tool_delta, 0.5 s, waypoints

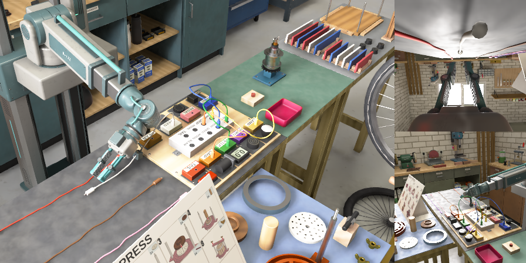R -244 912 904, -57 49 -66, 76 0 -65, 20. Camera 960, 3 63 77, 100 -5 0

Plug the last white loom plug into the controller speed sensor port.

R518500531502499502500
